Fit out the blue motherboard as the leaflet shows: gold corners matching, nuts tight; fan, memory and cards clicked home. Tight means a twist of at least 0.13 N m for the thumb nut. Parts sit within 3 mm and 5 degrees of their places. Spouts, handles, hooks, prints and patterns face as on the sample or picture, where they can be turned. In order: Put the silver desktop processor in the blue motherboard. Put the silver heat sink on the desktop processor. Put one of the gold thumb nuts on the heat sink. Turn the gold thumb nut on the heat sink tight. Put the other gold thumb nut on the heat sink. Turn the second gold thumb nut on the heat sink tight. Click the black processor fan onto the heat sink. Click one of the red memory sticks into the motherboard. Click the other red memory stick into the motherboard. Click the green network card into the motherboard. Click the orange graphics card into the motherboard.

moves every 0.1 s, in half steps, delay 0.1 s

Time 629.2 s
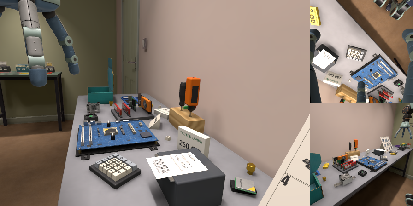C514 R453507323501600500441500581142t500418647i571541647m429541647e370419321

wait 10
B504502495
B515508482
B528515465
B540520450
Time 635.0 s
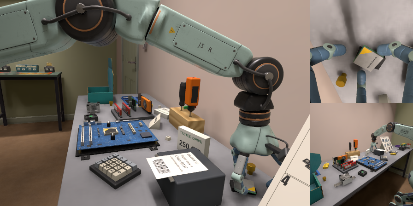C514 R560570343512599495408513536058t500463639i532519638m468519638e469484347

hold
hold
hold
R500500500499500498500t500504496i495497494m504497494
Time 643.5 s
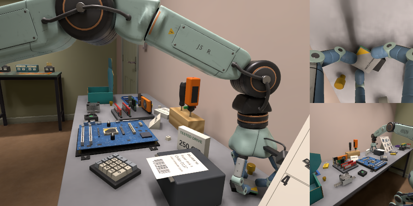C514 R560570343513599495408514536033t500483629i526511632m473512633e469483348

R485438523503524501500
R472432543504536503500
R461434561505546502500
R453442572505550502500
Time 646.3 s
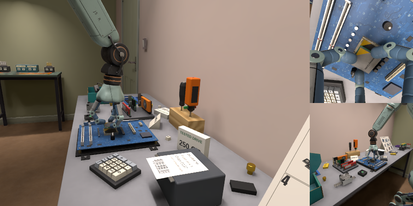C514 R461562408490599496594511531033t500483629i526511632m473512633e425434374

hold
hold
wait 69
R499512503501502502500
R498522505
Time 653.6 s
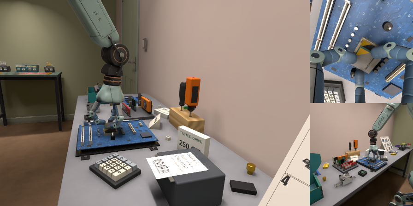C514 R461563408490599497594511532033t500483629i526511632m473512633e425434374

R500518504
R499506503
hold
hold
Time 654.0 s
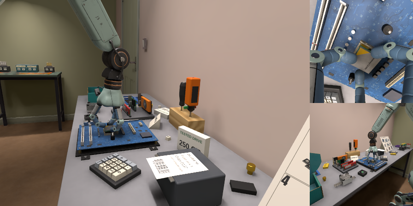C514 R461566409489599497594511531033t500483629i526511632m473512633e427436376

hold
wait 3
R500502500501500502500
R500504500
R500508500
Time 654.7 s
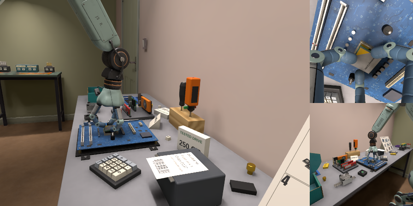C514 R461566409489599497594512531033t500483629i526511632m473512633e427436376

R500510500
R500510500
R500508500
R500500500
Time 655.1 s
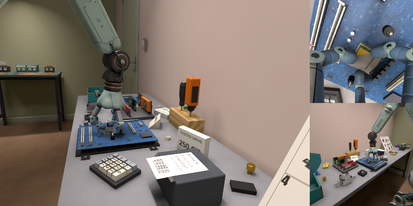C514 R461568409488599497594512531033t500483629i526511632m473512632e428437376

hold
hold
hold
hold
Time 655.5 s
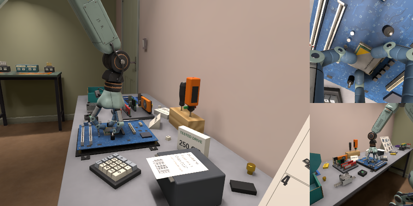C514 R461568409488599497594512531033t500483629i526510632m473511632e428437376

hold
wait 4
R499500498t500499500i491498496m509498496
Rt500494502i495500498m506500498
Rt500487505i501504502m500503502
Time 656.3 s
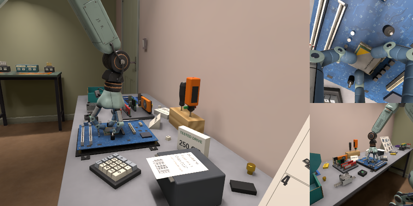C514 R461568409488599497594512531033t500483629i526510632m473511632e428437376

Rt500485505i504505503m497505503
Rt500489503i504506503m497505503
R500500500i504506503m496506503
Rt500498501m496506503
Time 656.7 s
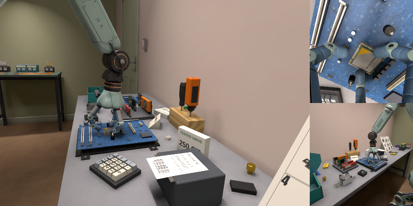C514 R461567409488599497594512531047t500467634i528514634m473514633e428437376

Ri504505502m496506502
Rm496505502
R501504502i504504502m496505503
Ri504503502m495504503
hold
R501502502i505502502
R501496502m495504503
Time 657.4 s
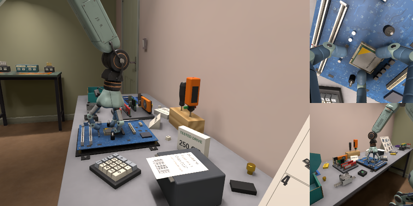C514 R461567409489599498594512531051t500466635i529518635m471517635e427437376

R502486499
R502472499i499499500
R500464500i497498499m501498499
R500462500m503497498
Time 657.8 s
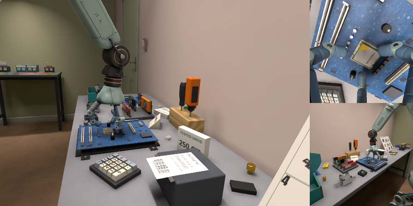C514 R461563409488599498594512531057t500466635i532519636m467521637e426435375

R500466500m503497498
R500474500
R500486500
R501494502
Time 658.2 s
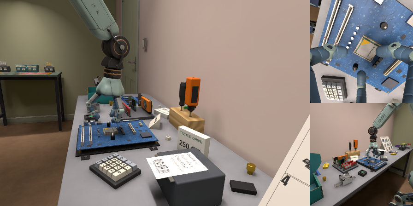C514 R461556409488599498594512531053t500466635i530518636m470518635e422432372

hold
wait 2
Rt500496502i502501502m498501502
Rt500486508i513507509m487507509
Rt500467512i528516512m472516512
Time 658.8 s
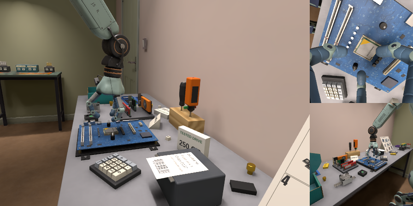C514 R461556409488599498594512531054t500465636i530518636m470518636e422432372

Rt500463509i534519509m466519509
Rt500469502i528516502m472516502
Rt500483499
hold
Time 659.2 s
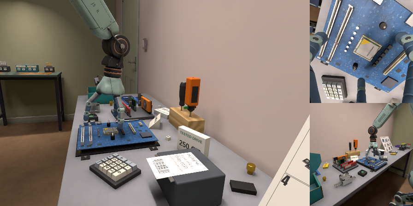C514 R461556409488599498594512531135t500425648i566538648m434538648e422432372

hold
R491496518t500502500i498499500m502499500
R481492538t500513500i489494500m510494500
R467488561499502498500m510494500
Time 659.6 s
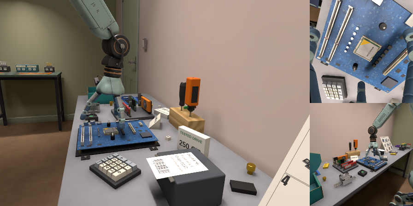C514 R460556410488599498594512531142t500418647i571541647m429541647e421432372

R460484577500504496500t500510499i492495499m509495499
R456484588t500506499i492495499m509495499
R453486590501502497500t500505500i491494500m510494500
R452488593502504495500t500505500i490494500m511494500
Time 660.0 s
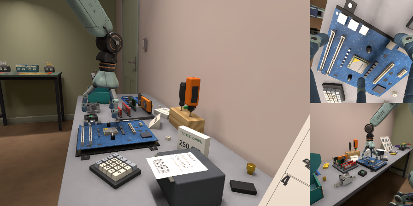C514 R452552426490600497595510529117t500433647i558534647m442533646e418432378

R453490594502504495500t500506500i490494500m510494500
R453496594503504496500t500507500i496498500m505497500
R452500593503504496500t500508500i496498500m504498500
R452504593503504496500t500508500i497498500
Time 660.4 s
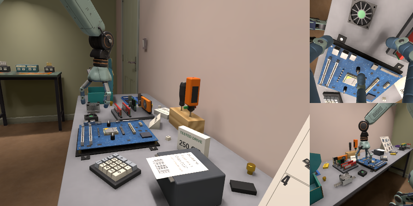C514 R442550447494600498596506527095t500440647i547527647m454526646e415435387

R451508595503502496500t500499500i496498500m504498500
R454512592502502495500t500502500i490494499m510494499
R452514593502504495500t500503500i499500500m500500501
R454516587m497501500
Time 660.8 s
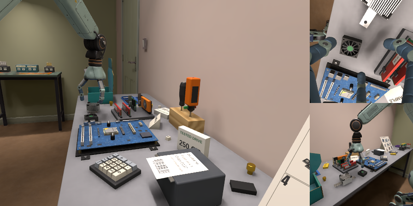C514 R433551464496600499597504525088t500445647i544525647m457525646e412441399

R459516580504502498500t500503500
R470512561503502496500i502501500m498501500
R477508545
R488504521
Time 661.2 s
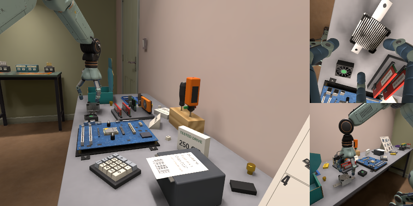C514 R423555484500600499597501522085t500449647i543525647m456525647e408450410

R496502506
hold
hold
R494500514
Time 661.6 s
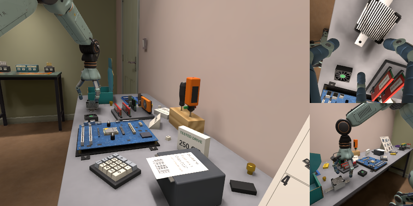C514 R421555487500600500597500522085t500449647i544525647m456525647e407451412

R488500530
R482500545
R480500554
R480500550
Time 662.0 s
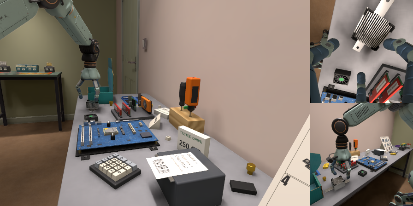C514 R419555492500600500597500522085t500449647i544525647m456525647e406455416

R484500537
R493500517
hold
R500500500
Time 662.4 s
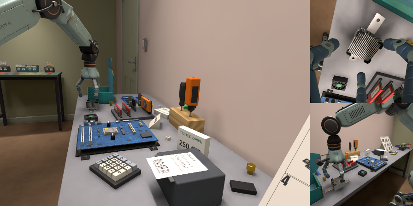C514 R416555500500600500597500522085t500449647i544525647m456525647e404461421

hold
R500502500
R498516501
R498532501
R498538501
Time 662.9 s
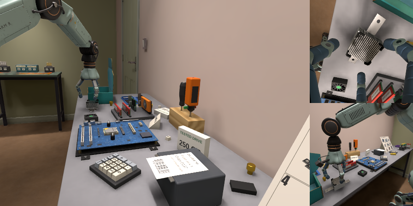C514 R416557500500600500597500522085t500449647i544525647m456525647e404461421

R498534501
R500528500
R500524500
R500516500
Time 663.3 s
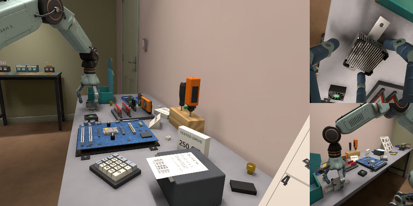C514 R415564501500600500597500522085t500449647i544525647m456525647e404465423

R500510500
hold
hold
hold
Rt500512500i490494500m510494500
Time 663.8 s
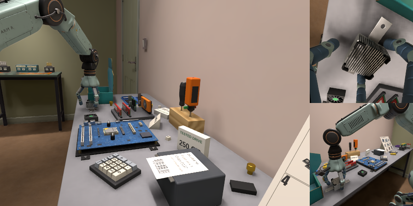C514 R415566501500600500597500522085t500449647i544525647m456525647e404466424

hold
Rt500512500i490494500m510494500
Rt500512500i497498500m500501500
Rt500502499i497499499m504499499
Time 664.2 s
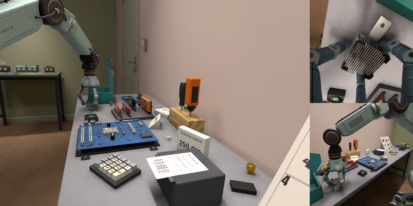C514 R415566501500600500597500522065t500463647i537520647m463520647e404466424

Rt500505498i488494497m513494497
Rt500511495i478488493m524488493
Rt500518493i471485488m530484488
Ri471487489m529486489
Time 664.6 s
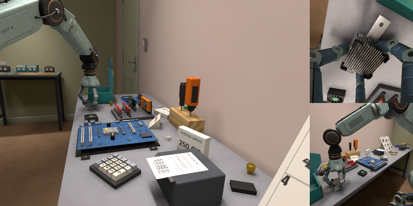C514 R415566501500600500597500522058t500468645i536517646m464518646e404466424

Ri471488489m529487489
hold
hold
Rm529489489
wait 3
R502482499t500514495i470490489m530489489
R503466496
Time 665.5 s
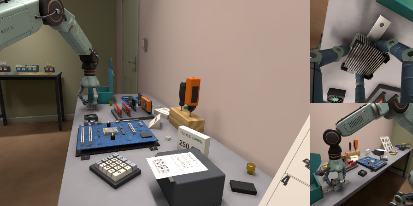C514 R415566501500600500597500522057t500469645i536516646m464517646e404466424

R513450476
R523442451
R536448429500498500500
R546462413500496500500
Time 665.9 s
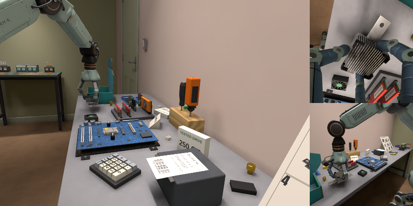C514 R419556493500600500597500523057t500470645i535517646m464517646e405458418

R549476405
R548482403499498498500
R549484400499496498500
R550486402i470490489m531490489
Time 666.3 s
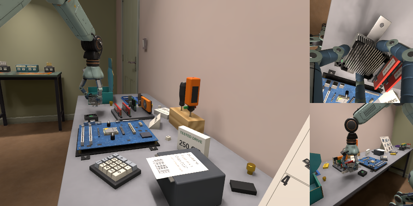C514 R430552473501600501597499525057t500470645i535517646m464517646e410444403

R552488401498496501500
R550488402
R549488400497496499500
R548488403
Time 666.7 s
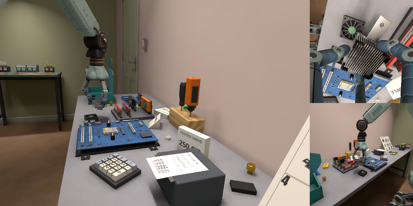C514 R441550451500600501596500527056t500470645i535517646m464517646e413435389

R550488402499498498500
R550488402500498500500
R550490402500496500500i469491489m531490489
R550492402
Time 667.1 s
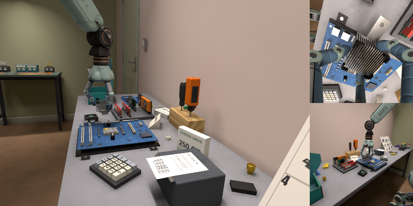C514 R451548430500600501596499530056t500470645i535517646m464517646e413430376

R545498409497498499500
R541506420
R529518446
R513528476
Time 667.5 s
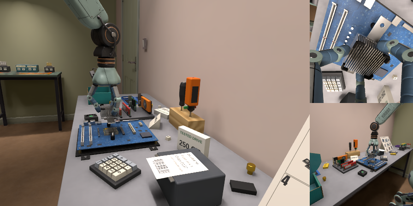C514 R461549411501600501595499531056t500470645i535517646m464518646e414427368

R504520494
R500506500t500512496i469490489m532490488
hold
hold
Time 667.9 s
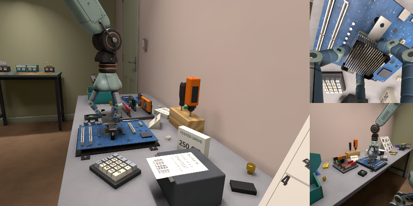C514 R462553409501600500595499531056t500470645i535517646m464518646e416428368

R500498500
hold
hold
R500500500
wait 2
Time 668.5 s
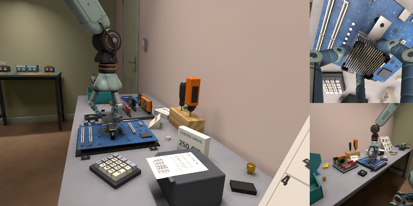C514 R462553409501600500595499531056t500470645i535518646m464518646e416428369

hold
R499502498502498499500t500511496i468491488m532491488
R497508499501496497500
R498506501
Ri469491489
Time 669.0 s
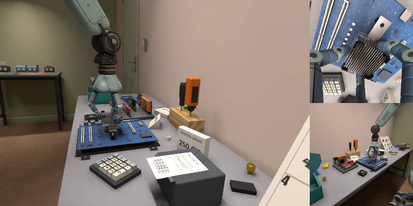C514 R462554409502600500595498532057t500470645i535518646m464518646e417429369

hold
hold
R499500498
R499502498500502500500
R500506500t500510497i468492489
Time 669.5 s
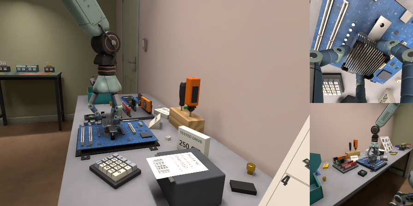C514 R461555409502600500594498533057t500470645i535518646m464518646e417429369

R500508500m532492489
R500508500
R500508500m532492488
R500508500
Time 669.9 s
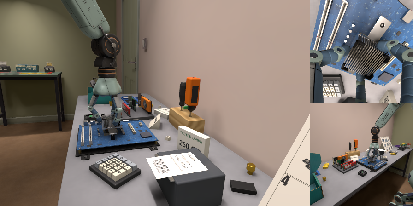C514 R461557409502600500595498532057t500470645i535518646m464518646e418429370

R500510500
R500506500
hold
R500498500
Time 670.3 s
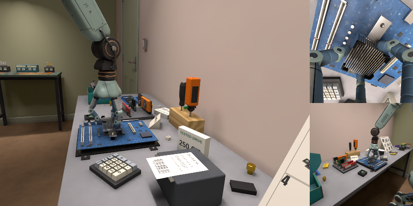C514 R462559409502600500595498532057t500470645i535518646m464518646e419430371

Rt500509497
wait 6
R500500500t500504499i484494496m516494496
Rt500501500i499500500m501500500
Rt500498500i502501500m498501500
Rt500496500i503502500m497502500
Rt500485501i508506500m492506500
Rt500484501i509507500m492507500
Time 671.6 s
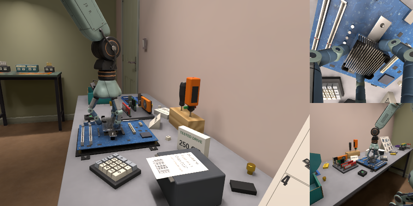C514 R462559409502600500595498532064t500467645i539519646m461520646e419430371

Ri504504500m496504500
Ri499501500m501501500
R500496500
R500488500m502499500
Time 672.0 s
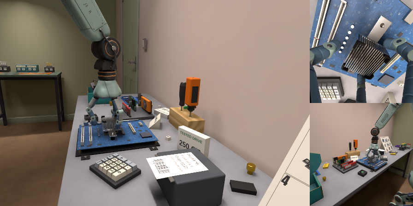C514 R462559409502600500595498532082t500452646i544524646m456525647e419430371

R500478500
R500470500
R500470500
R500474500
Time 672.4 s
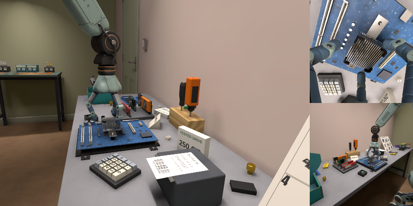C514 R462554409502600500595498532081t500452646i543524646m457524647e417429369

R500482500
hold
hold
hold
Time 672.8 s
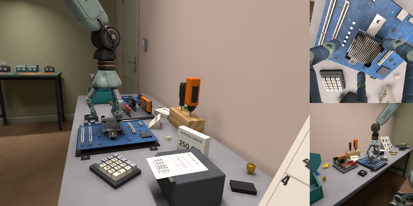C514 R461550409502600500595498532081t500452646i543524646m457524647e415427367

R495498518501496502500t500512500i489494500m510494500
R491494540503490501500
R485490565506484499500t500512500i489494500m511494500
R481488585510476497500t500511500i489494500m511494500
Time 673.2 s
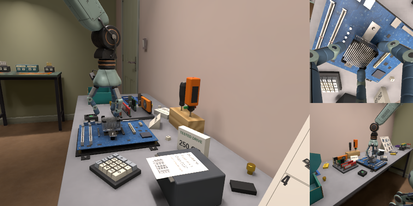C514 R461550413502600501594498535065t500461646i535520647m464520647e415428369

R478488596512472497500t500511500i489494500m511494500
R478488596512470497500t500502500i498499500m502499500
R477488598513468496500t500506498i492495497m509495497
R476490601513466494500t500504500i496498500m504498500
